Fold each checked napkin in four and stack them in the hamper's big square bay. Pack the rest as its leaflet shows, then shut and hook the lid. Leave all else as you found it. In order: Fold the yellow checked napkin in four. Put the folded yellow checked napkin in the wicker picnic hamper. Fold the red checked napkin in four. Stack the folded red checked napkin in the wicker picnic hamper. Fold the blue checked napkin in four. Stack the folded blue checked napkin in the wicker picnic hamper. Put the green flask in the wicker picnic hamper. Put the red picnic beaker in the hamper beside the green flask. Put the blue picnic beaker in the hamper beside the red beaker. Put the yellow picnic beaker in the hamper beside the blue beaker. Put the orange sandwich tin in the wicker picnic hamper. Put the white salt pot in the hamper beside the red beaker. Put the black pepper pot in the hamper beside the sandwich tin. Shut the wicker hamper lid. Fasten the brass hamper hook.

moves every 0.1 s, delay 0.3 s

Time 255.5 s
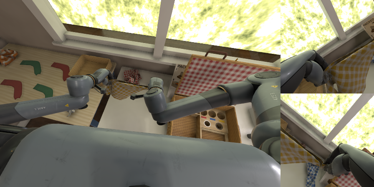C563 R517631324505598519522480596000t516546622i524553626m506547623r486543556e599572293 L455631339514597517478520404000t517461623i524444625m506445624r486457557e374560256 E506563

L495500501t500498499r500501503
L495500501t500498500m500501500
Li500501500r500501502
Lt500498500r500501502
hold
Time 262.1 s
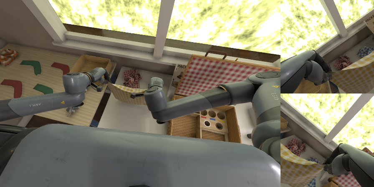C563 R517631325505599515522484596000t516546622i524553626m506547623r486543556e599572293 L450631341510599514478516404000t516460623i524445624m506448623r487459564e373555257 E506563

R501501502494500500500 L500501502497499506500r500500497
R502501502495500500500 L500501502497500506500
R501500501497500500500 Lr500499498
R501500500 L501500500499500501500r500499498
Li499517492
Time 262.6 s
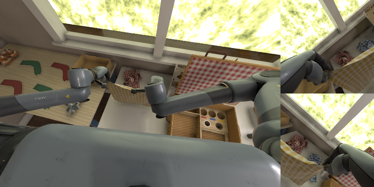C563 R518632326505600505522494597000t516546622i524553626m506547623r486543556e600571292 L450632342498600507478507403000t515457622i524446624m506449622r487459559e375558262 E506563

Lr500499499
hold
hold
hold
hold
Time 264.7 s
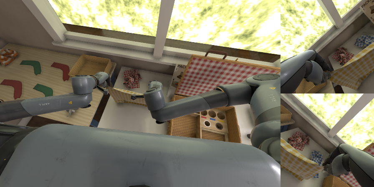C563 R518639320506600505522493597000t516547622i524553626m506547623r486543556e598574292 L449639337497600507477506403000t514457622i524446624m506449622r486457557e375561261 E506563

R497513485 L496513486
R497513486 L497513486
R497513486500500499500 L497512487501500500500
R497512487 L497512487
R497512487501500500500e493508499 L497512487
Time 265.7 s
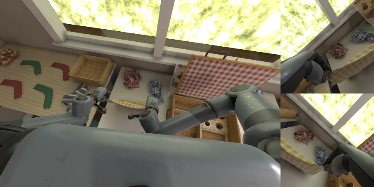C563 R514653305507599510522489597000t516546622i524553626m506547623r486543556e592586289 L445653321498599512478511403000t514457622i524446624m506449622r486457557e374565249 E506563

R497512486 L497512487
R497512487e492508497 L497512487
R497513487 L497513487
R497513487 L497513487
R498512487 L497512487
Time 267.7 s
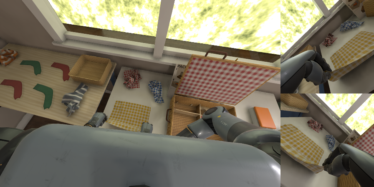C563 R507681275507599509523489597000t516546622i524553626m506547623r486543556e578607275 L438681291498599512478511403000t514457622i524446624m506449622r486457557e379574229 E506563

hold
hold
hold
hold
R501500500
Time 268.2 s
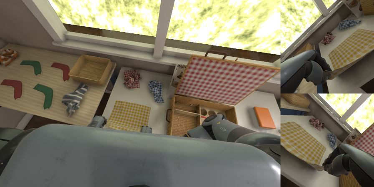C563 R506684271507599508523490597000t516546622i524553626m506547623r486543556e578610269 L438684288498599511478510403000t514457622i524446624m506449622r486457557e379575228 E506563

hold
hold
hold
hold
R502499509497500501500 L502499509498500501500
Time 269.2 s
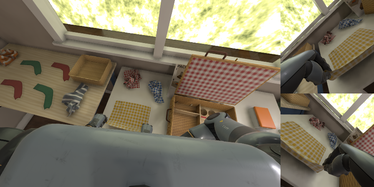C563 R508683275506600505523494597000t516547622i524553626m506547623r486543556e581608271 L438683292496600507478506403000t514457622i524446624m506449622r486457557e379576230 E506563

R504500518495500501500e508489510 L504500517494500502500
R504500518495500501500 L504501517495500501500
R504502518495500501500 L505502518495500501500m500513493
R504502518495500501500 L504502518495500501500
R504503517495500501500 L504503517495501501500
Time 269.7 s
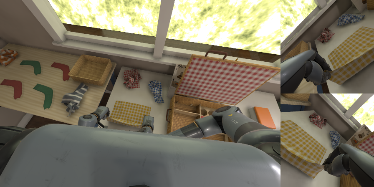C563 R510683286503600493523506597000t516547622i524553626m506547623r486543556e587602276 L441683302494600495478494403000t514457622i524446624m506449623r486457557e379578242 E506563

R504504516495500501500 L504504517496500501500
R504504517496500502500e503492508 L504504517496500501500
R505505517496500502500 L504505516495500502500
R504506517495500501500 L504507516495500502500
R504508516495500501500 L504508516496500501500
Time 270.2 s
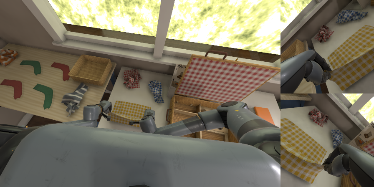C563 R512684295502599483523516596000t516547622i524553626m506547623r486543556e589599279 L443685311492599486477485404000t514457622i524446624m506449623r486457557e380582252 E506563

R504510515496500501500 L504510515496500501500
R504511515496500501500 L503511515496500501500
R503512515496500501500 L503512515496500501500e510507519
R503512515496500501500 L503513515496500501500
R504512515 L503512515497500501500
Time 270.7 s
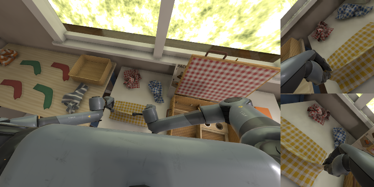C563 R514688304499597475522524594000t516547622i524553626m506547623r486543556e590596282 L445689320489597477478476406000t514457622i524446624m506449623r486457557e384586261 E506563

R504512514498500500500e495499505 L504511514498500500500
R503511513e494499505 L503511514499500500500
R503511513499500501500e494500503 L503512513499500500500
R504511514499500501500 L503512513499500500500
R504511514498500500500 L503511513498500501500
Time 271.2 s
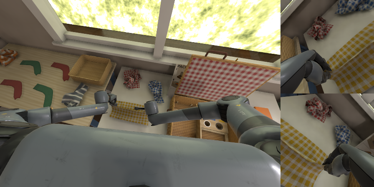C563 R516695311498595469522530593000t516547622i524553626m506547623r486543556e587595284 L446695327488595471479469407000t514457622i524446624m506449623r486457557e390591270 E506563

R503512513498500500500 L503511513
R503511512 L503511513499500500500
R501506507 L502507507
hold
hold
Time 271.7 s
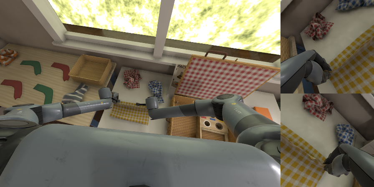C563 R517702319497594466521534592000t516547622i524553626m506547623r486543556e583596285 L448702335487594468479466408000t514457622i524446624m506448623r486457557e397595276 E506563

hold
R501500500
hold
hold
hold
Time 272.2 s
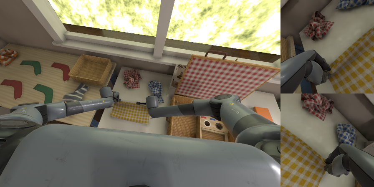C563 R518704321497594466521534592000t516547622i524553626m506547623r486543556e582597286 L449704337488594468479466408000t514457622i524446624m506448623r486457557e399596277 E506563

hold
R501501502494500501500 L500501502494500502500
R501502503490500503500t506529484i498478490m500488491 L501502503490500503500t507471485
R500501504493500502500t504519490i499487495m500494495r500499502 L501501504493500502500t505480490i499512495m500508495r500501502
R500500502497500501500t502501498i500498498m500505499r500499505 L501500502497500500500t503497498i500501498m500498499r500502506
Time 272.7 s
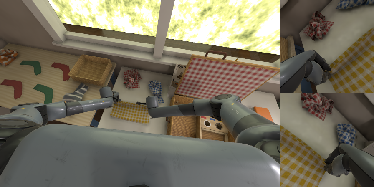C563 R518704321497594465521535591000t516547622i524553626m506547623r486543556e582597286 L449704337487593467479465409000t514457622i524446624m506448623r486457557e399596277 E506563

Rt501487501i501507498m500513501r500497507 Lt502510501i501494500m500491501r500501506
Rt501484502i500504498m500512502r500498507 Lt502512502i501493500m500491501r500501506
Rt501482503i501507499m500510502r500499505 Lt501512502i501493501m500492501r500501505
Rt500492501i500505500r500500503 Lt500505501i500497501m500497501
Rt500499500i500503500 Lr500500502
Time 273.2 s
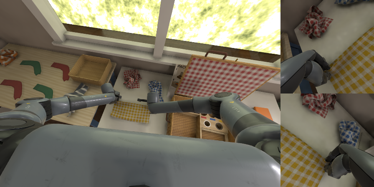C563 R518704321495590456520544588000t516546621i524557625m506552622r487541561e581596287 L449704337486590458480456412000t516458622i524443624m506445623r487459562e401596282 E506563

Rt500502500 Lt500499500i500501500m500501500
Ri500499500
hold
R500500500
R501500501t500499500i500501500m500501500 L500500501t500501500i500499500m500499500
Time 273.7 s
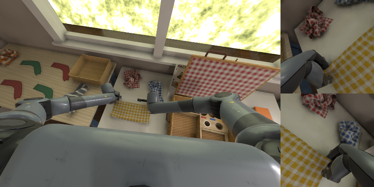C563 R518704321495590457520544588014t517532623i525562624m506561624r487540566e581596287 L449704337486590459480456412013t517468624i525438625m506438625r487460567e401596282 E506563

R501500504501500499500 L501500504501500500500
R502500507 L502499507502500500500
R502500510502500500500 L502499510502500500500
R503499512502500500500t500499500i500501500m500501500e498497504 L502500512502500500500t500501500i500499500m500499500
R503499513503500499500e498497505 L503500513503500499500
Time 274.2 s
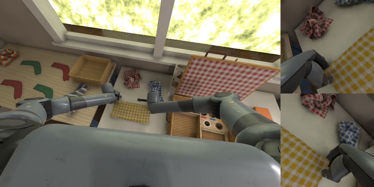C563 R518704322495590457521543588014t517531624i525562624m506562624r487540566e581596287 L449704338486590459480457412014t517468624i525438625m506438625r487460567e402596282 E506563

R503499514504500499500 L504499514504500499500
R503499513505500499500 L503499513505500499500
R503498512505500499500t500497500i500503500m500503500 L503498512505500499500t500503500i500498500m500498500
R503494510505500499500t500495500i500505500m500505500 L502494510505500499500t500505500i500495500m500495500
R503488510506500499500 L503488510506500498500
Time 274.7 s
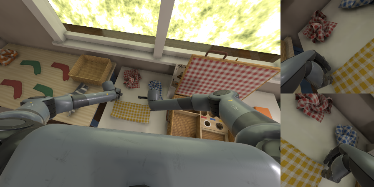C563 R520704330496593462521538590017t517530624i525563624m506563625r487540566e580595289 L451703346487593465479463410016t517470624i525437625m506437625r487460567e404597284 E506563

R502482508507500498500 L502483508507500498500
R501478504507500498500t500498500i500502500m500502500 L501478505507500499500t500502500e487491495
R500477501506500499500t500493500i501507500m500507500 L500477501506500499500t500507500i501494500m500494500
R499477498506500499500t500492500m500508500e511490502 L499477498506500498500t500508500i501492500m500492500
R499476495506500498500m500506500 L499476494506500498500
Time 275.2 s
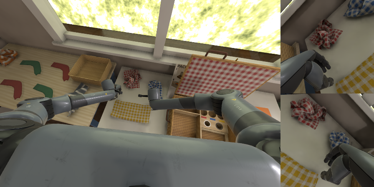C563 R521698335499596473522526594026t517526624i525568624m506568625r487540566e582593289 L452698351489596475478474406026t516474624i525432625m506432625r487460567e402596282 E506563

R499474492506500498500 L499473492506500499500i500497500m500497500
R497473489506500499500 L497472489506500499500
R497474487506500499500 L497473488506500498500
R498483491 L498483492
R499495497501500499500
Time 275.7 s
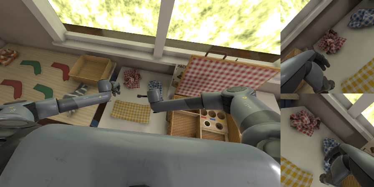C563 R521684333501599485523514596041t517518624i526575624m506576625r487540566e589589289 L452684349492599487478485404041t516482624i526424625m506424625r487460567e394591277 E506563

Re498497504
hold
hold
hold
R500499499
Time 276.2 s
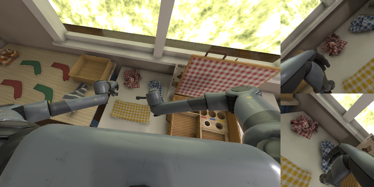C563 R520678331503599490523509597042t517518624i526575624m506576625r487540566e592587289 L451678347493599491478490403041t516482624i526424625m506424625r487460567e389588272 E506563

R500499499 L500499499
R499499499 L500500499
hold
hold
hold
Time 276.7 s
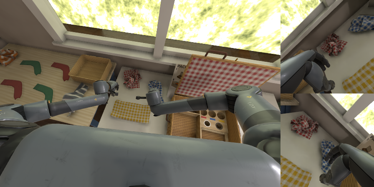C563 R520678331503599490523510597042t517518624i526575624m506576625r487540566e592587289 L451678347493599491478490403041t516482624i526424625m506424625r487460567e389588272 E506563

R498500494500493501500t500495500i501505500m500505500 L501500499501506500500t500504500i500496500m500496500
R495500488501487501500t500490500i501511500m500510500 L502500498501513499500t500510500i501490500m500490500
R494500486502485501500t500488500i501513501m500512500 L503500497501515498500t500512500i501488500m500488500
R492500487501484501500 L504500497501514498500
R492501487501484501500 L505500496501514498500
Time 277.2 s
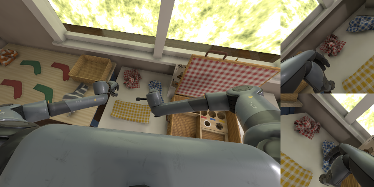C563 R519678329503599490516510598047t517515624i526578624m506579625r487540566e592586289 L451678346493599492471490405045t516484624i526422625m506422625r487460567e388587272 E506563

R491501488501485502500 L506500496500515498500
R491502488501485502500e503495502 L506501496500515498500
R491501489501485501500e501494503 L506501496501514498500
R490501489501485501500e501496502 L506501496501514498500
R489502489502484501500e500497502 L507501496501514498500
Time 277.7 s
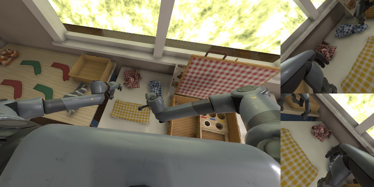C563 R515678322503600493486507599068t516505624i527589625m506589625r487540566e595585288 L454678345494600495445493417066t516495624i527412625m506412625r487460567e386582274 E506563

R489502490502484501500 L508502495500514498500
R489502491501485502500 L509502495500515498500
R489502491501485502500 L509502495500515498500
R489502491501485501500 L508502495501514498500
R488502492501485501500 L508502495501514498500
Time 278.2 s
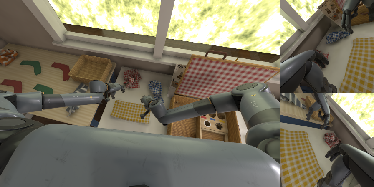C563 R509679316502600498457503590068t516505624i527589625m506589625r487540566e595583289 L458679342497600498425497434066t516495624i527412625m506412625r487460567e387578280 E506563

R487503492501485502500e495498506 L509503495500514498500
R487504492501485502500 L510504495500514498500
R486506493500486501500 L511506494500514499500
R485509494500486501500 L512509494500514499500
R485511494500486501500 L513511494500514499500
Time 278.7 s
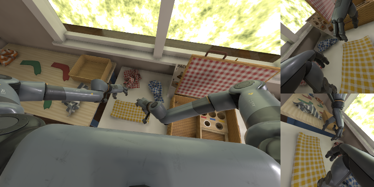C563 R502681311500600500433500574068t516505624i527589625m506589625r487540566e594582291 L463680340500600500409500458066t516495624i527412625m506412625r487460567e390571290 E506563

R484514493500486501500 L513514494500513499500
R482516494501486501500 L514517493499513499500
R481518495501486501500 L515519492500514499500
R481520496500486501500 L516520492500514499500
R480521496500486501500 L516521491500514499500
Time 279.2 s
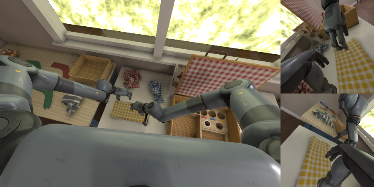C563 R493687307498600501416498554068t516505624i527589625m506589625r487540566e588585293 L470687336502600500401502483066t516495624i527412625m506411625r487460567e400568303 E506563

R480522496501486501500 L517522492500514499500
R479523496501486501500 L518523492500514499500
R481522497500487501500 L518522492500512499500
R488513498500492501500 L511513495500507499500
L503504498500503500500
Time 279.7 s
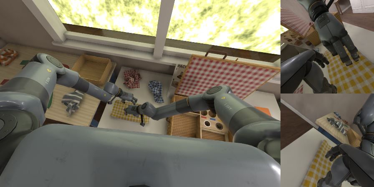C563 R482699305496600501404496529068t516505624i527589625m506589625r487540566e576593292 L479698332504600499401504510066t516495624i527412625m506411625r487460567e417574312 E506563

hold
hold
hold
hold
R500500501
